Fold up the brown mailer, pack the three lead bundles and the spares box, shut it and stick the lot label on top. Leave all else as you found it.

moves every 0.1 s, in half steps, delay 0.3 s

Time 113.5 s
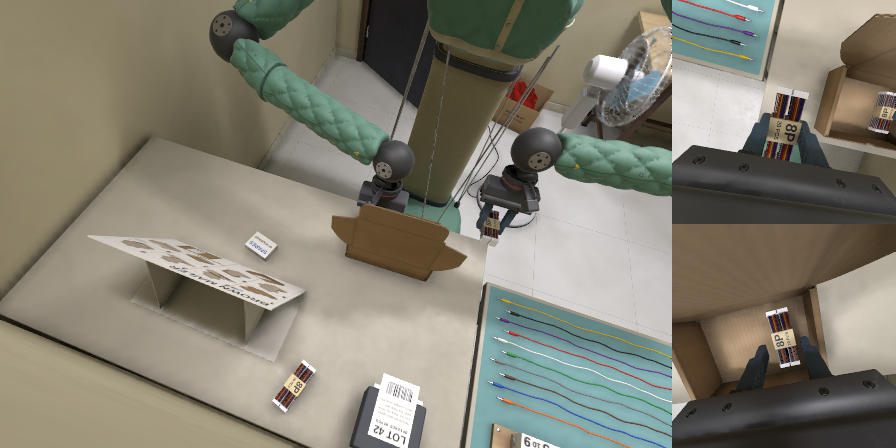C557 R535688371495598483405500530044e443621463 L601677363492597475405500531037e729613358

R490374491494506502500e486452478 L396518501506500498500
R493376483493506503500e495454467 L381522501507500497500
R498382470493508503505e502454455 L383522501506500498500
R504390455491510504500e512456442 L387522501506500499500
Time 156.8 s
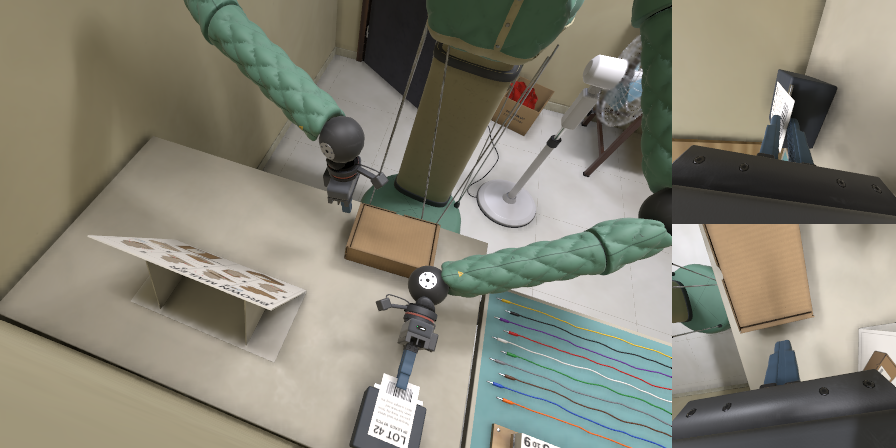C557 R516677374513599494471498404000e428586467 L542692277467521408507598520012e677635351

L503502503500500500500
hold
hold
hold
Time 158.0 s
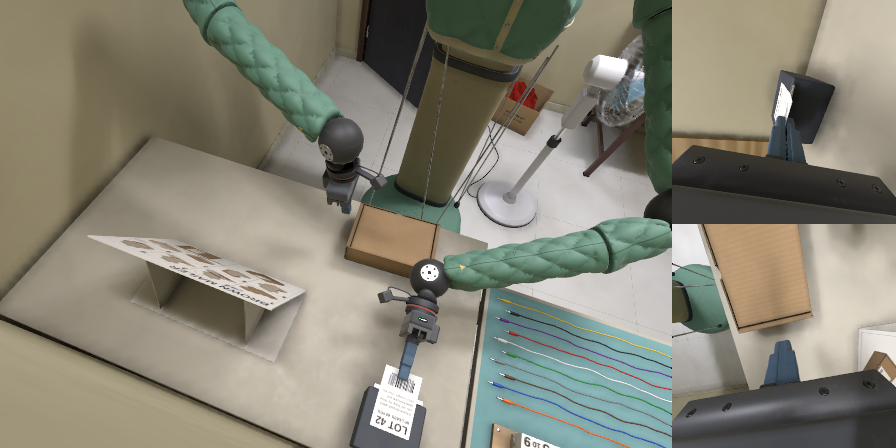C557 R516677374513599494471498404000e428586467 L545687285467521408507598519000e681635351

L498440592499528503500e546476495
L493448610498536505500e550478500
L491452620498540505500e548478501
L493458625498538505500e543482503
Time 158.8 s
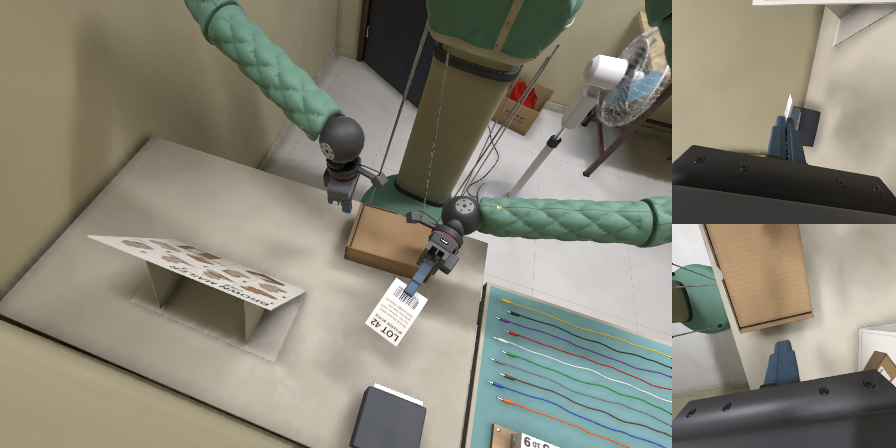C557 R516677374513599494471498404000e428586467 L545667323437517425509598515000e701626351

L514524623501472497500e448582540
L513532616501466497500e433594551
L511536615500462496500e422600562
L509538616500460496500e415602571
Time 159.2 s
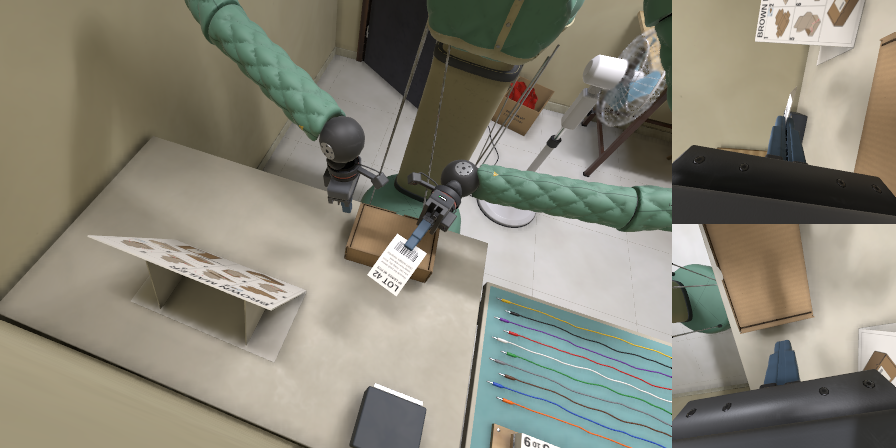C557 R516677374513599494471498404000e428586467 L548668348444518419508598517000e698637358

L508536603501464497500e421588569
L506524569501476497500
R503498501 L504510529
hold
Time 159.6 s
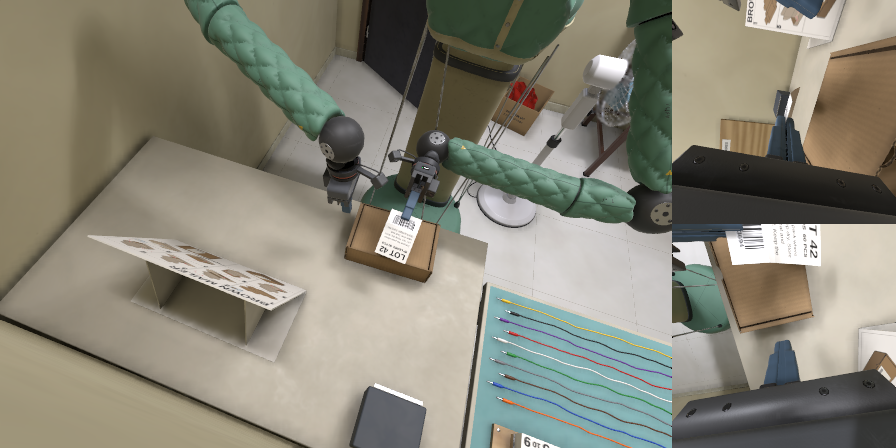C557 R516677374513599494471498404000e428586467 L550676371467521408506598520000e683657371

hold
hold
hold
R543504494e518510462 L501514502
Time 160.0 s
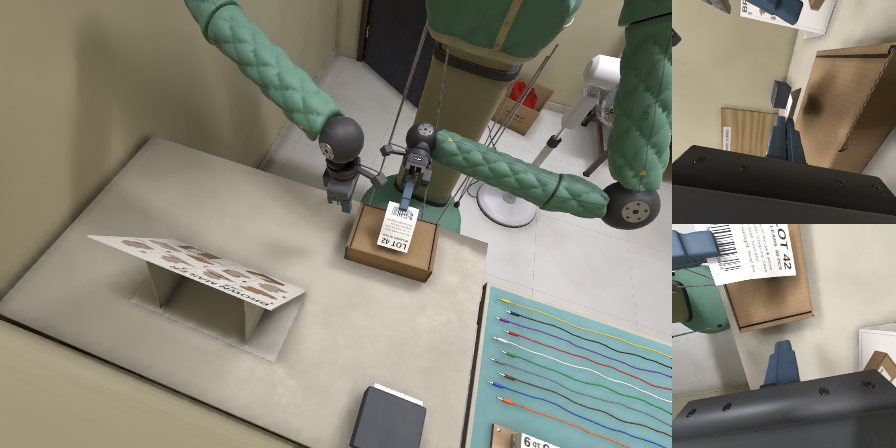C557 R516677374513599494471498404000e428586466 L550678375471521407506598520000e680660374

R585512485e537524429 L502530504
R610518478e550534413 L503542503
R610518477e552536419 L505538502
R607516480e555536422 L503532503
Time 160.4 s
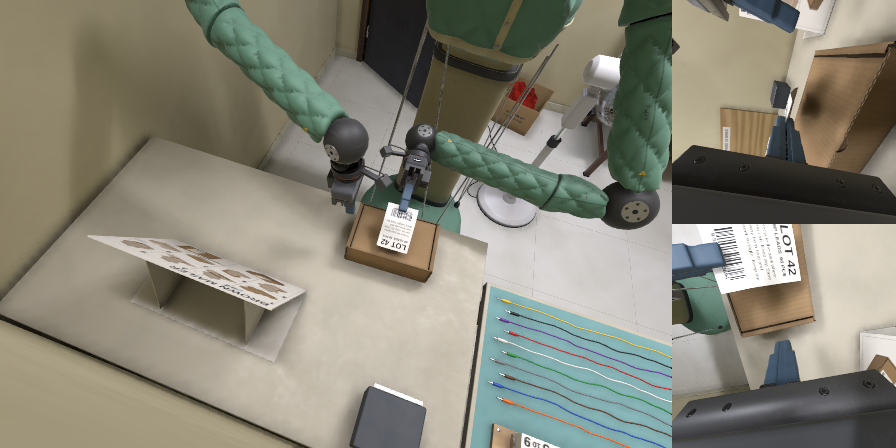C557 R523679373513599494471498404000e431588460 L550681375471521407506598520000e680660375

R601514480e555532426 L502524506
R561508489 L502520506
R525506498 L502518506
R502522504 L502512506
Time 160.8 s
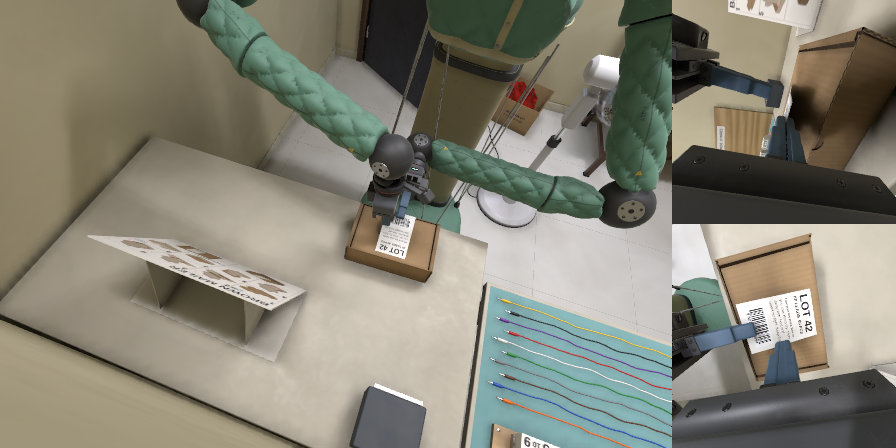C557 R545683368512599494471498404000e441594444 L550688375471521407506598520000e680662377

R499542503
R501548502
R500538500
R501530502
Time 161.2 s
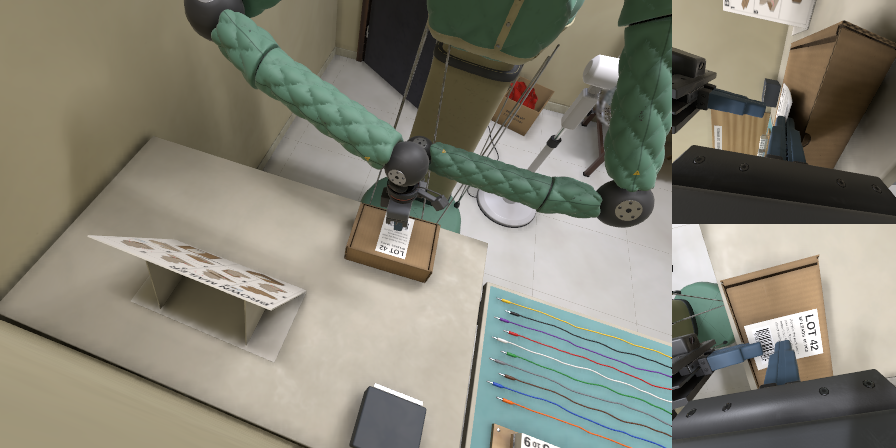C557 R548688367513599494471498404000e444598442 L550691376471521407506598520000e681663378

R501520502
R501518502 L501492502
hold
hold
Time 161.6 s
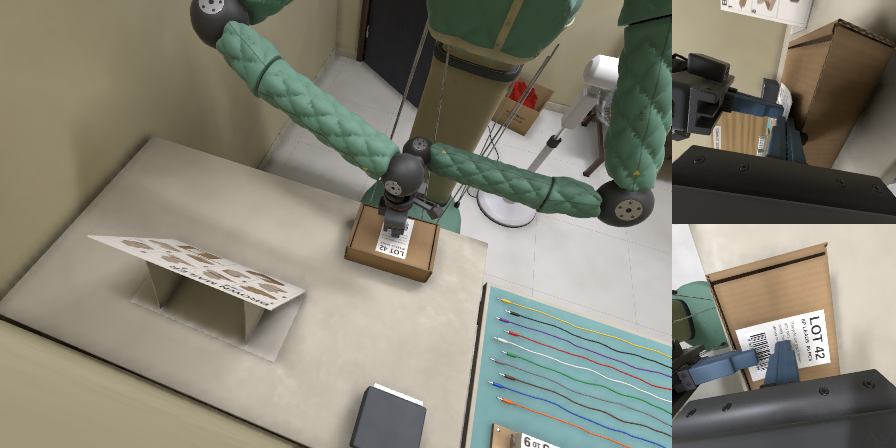C557 R548694367513599494471498404000e445601443 L551692376471522407507597521000e681663378

hold
L501486502494500502510
L501484502494500502511
L501486502
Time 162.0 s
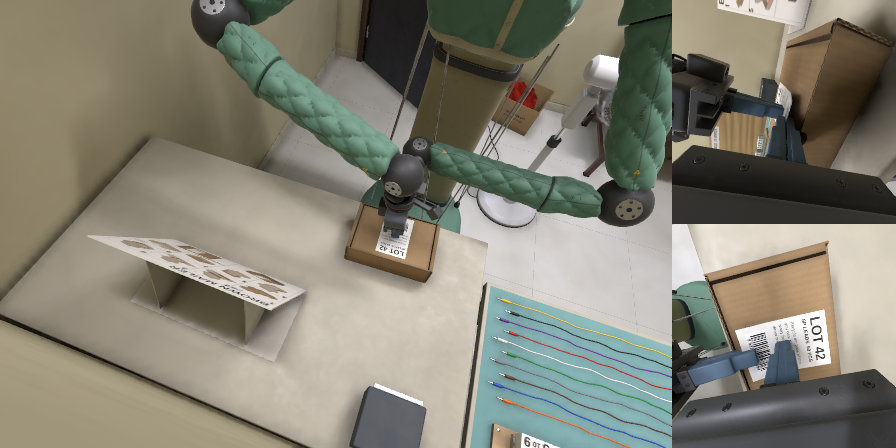C557 R548694367513599494471498404000e445601442 L550692376471523407507597522000e681663378

L504494509
L510494533
R501508502 L519490559500500500508e498516516
R501498502 L524474575510498498500e502520525
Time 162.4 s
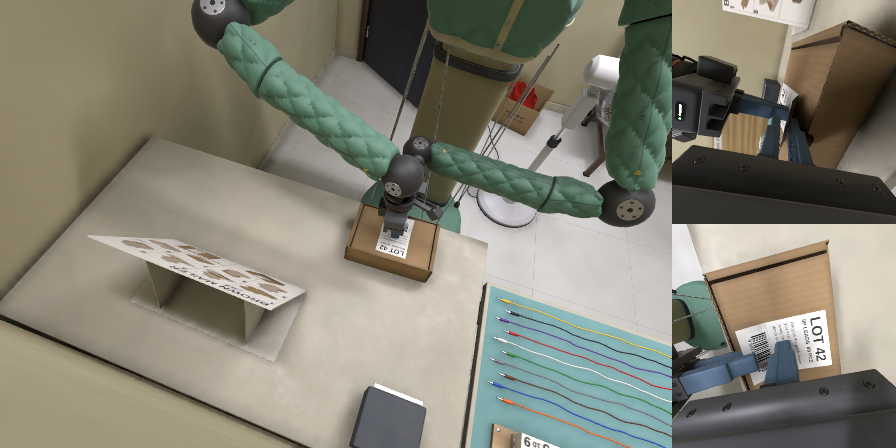C557 R548694367512599494471498404000e446602442 L551690376471521407506598520011e681662378

R501488502500500500540 L526456580519500494511e516534552
R501486502500500500540 L526438585526500491500e515536559
R502488504499500498540 L528434584528500490500e500528546
R502496504500500500540 L517452554519500494500e491512519
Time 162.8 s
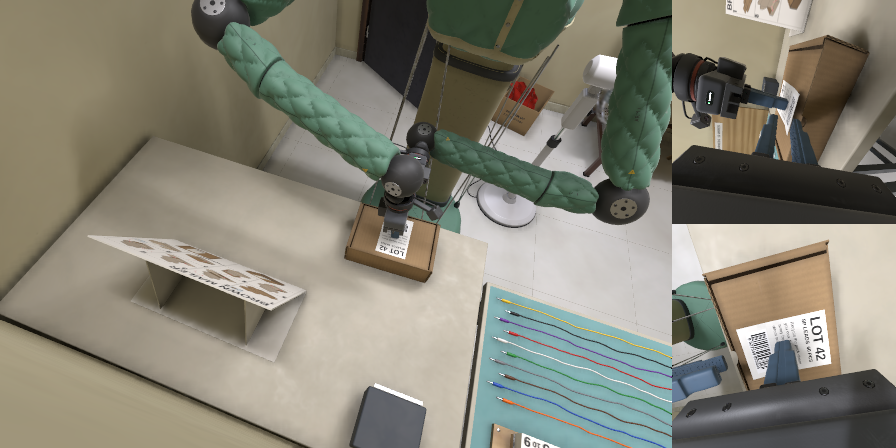C557 R548693367513599494471498404000e445601442 L555684391472531409509595529030e683667384

R501506502500500500520 L507480521
R502512499
R502514499
R503508501
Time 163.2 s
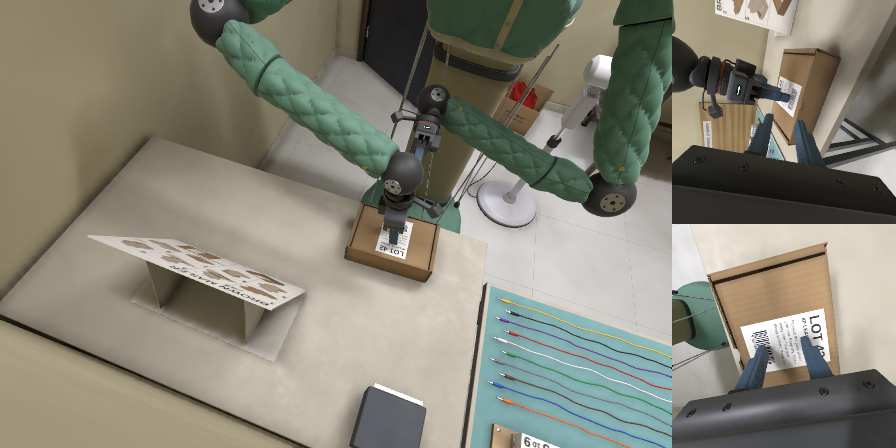C557 R548694367513599494471498404047e445601443 L558676401473542413513591540030e683671391

hold
R503498503e502496495
R503488503502500499538
R503486501
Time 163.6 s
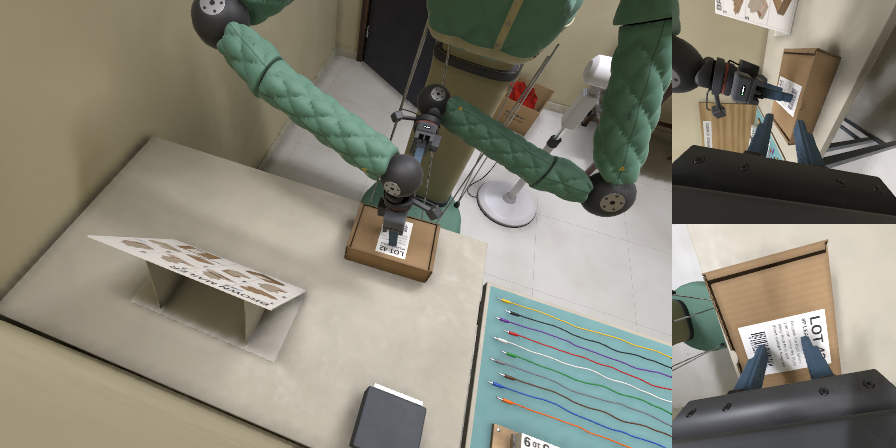C557 R548694367513599493471497404047e445602443 L558676401473542413513591540030e683671391

R501488502500500500500
R502496504
R502504504
R501512502
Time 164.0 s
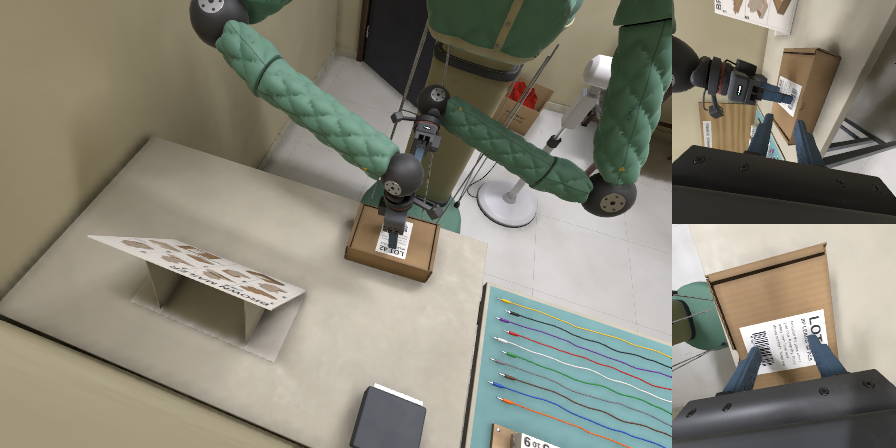C557 R548693367513599494471498404085e445600442 L558676400473542413513591540030e683671391

R502514499
R503508501
hold
hold
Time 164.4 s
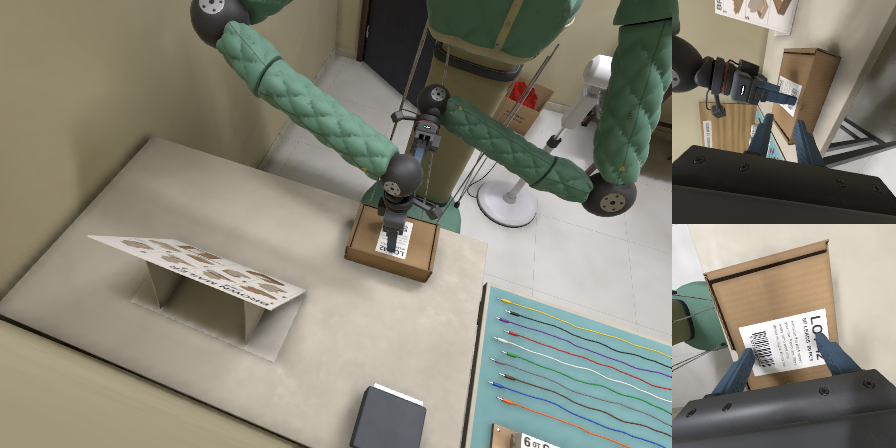C557 R548694367513599494471498404084e445601443 L558676400473542413513591540030e683671391

hold
hold
R501486502
R496466506
R475448524
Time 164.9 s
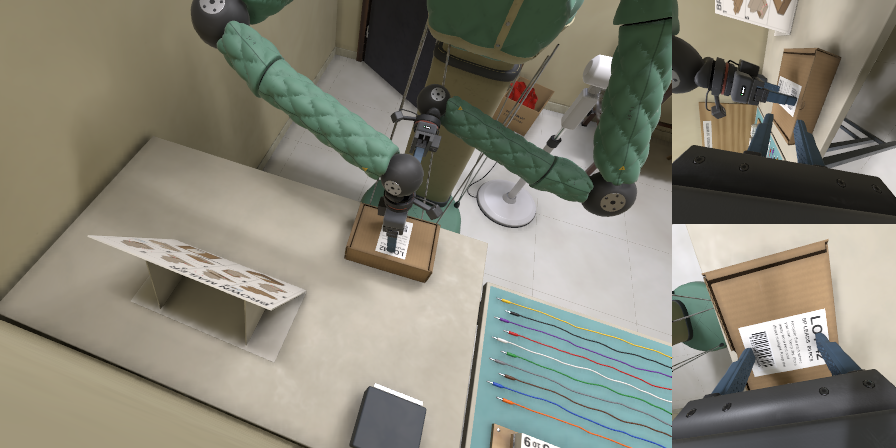C557 R548694367512599493471497404085e445601443 L558676400473542413513591540030e683671391

R453444547
R438444564e444456568
R430444570e444452577 L500498504
R427446569
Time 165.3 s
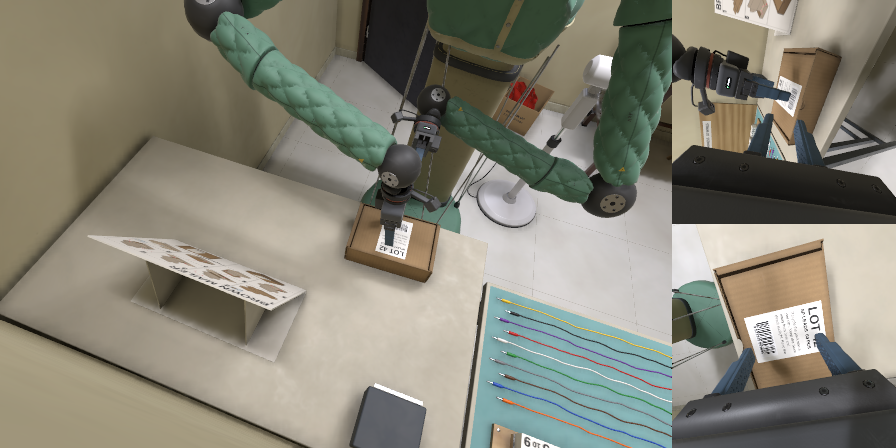C557 R541685373513599494471498404085e440596449 L558676400473542413513591540030e683671391

R427448569
R425448567
R432450564
R459466542
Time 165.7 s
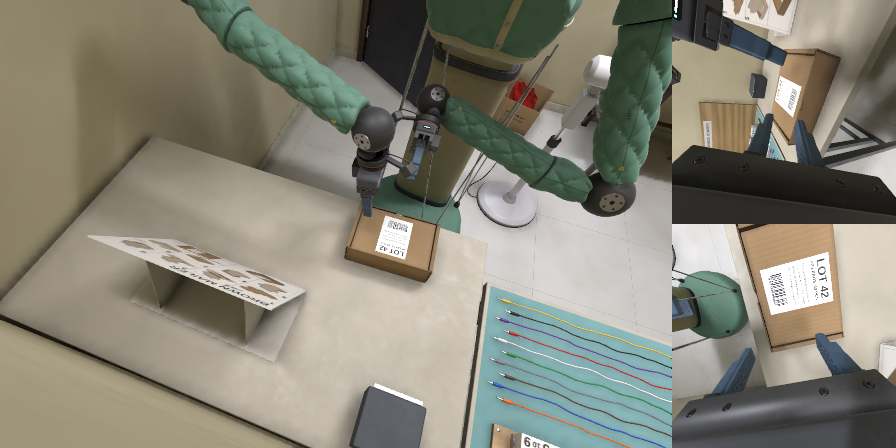C557 R528675386513599494471498404085e428587467 L558676401473542413513591540030e683671391

hold
hold
R503500497
hold
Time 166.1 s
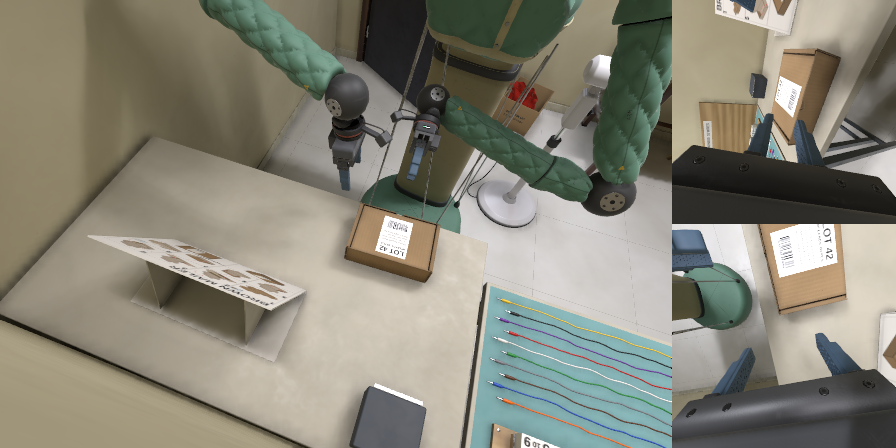C557 R518668394513599494471498404085e422582480 L558676401473542413513591540030e683671391

hold
hold
hold
hold
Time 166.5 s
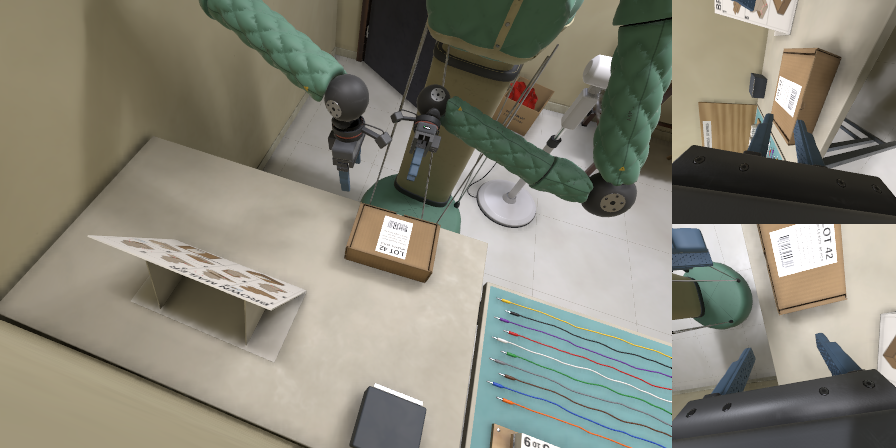C557 R518669394513599494471498404085e422582481 L558676400473542413513591540030e683671391

hold
hold
hold
hold
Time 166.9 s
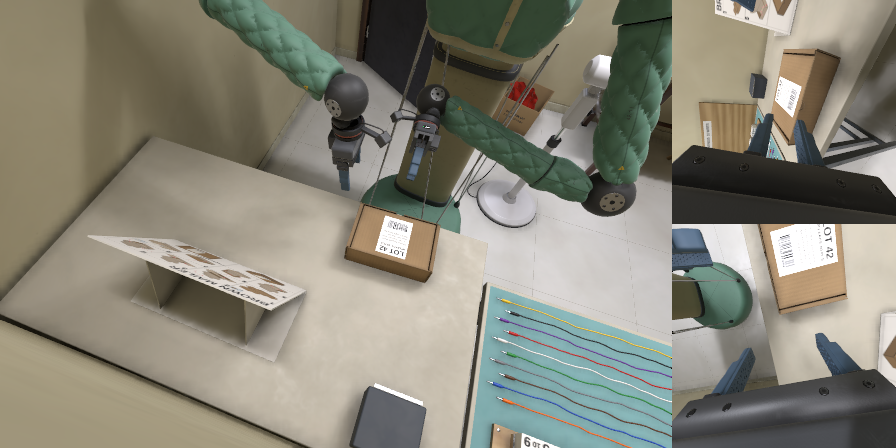C557 R518669394513599494471498404085e422582480 L558676400473542413513591540030e683671391

hold
hold
hold
hold
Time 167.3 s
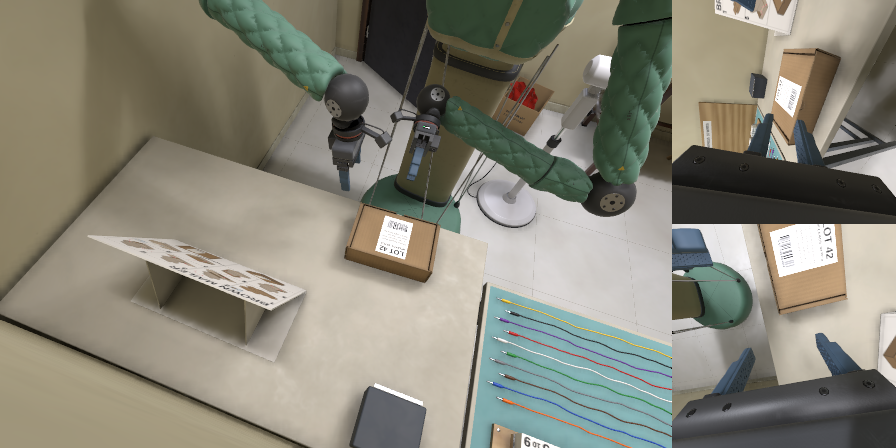C557 R518669394513599494471498404085e422582480 L558676400473542413513591540030e683671391

hold
hold
hold
hold
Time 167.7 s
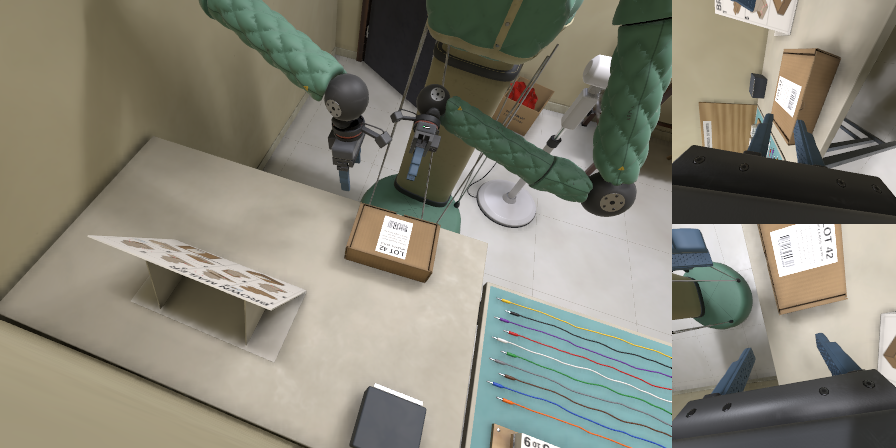C557 R518669394513599494471498404085e422582480 L558676400473542413513591540030e683671391

done
